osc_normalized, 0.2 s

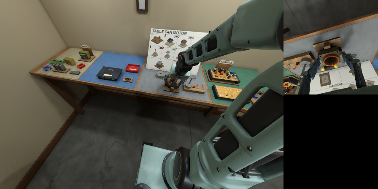R 519 47 61, 47 0 -88, 0 100 0, 88. Base. Camera -6 152 522, 61 14 -78, 22 -98 0

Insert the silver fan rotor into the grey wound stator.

[0.000, 0.000, 0.000, 0.000, 0.000, 0.000, -0.30, 0.000, 0.000, 0.000]
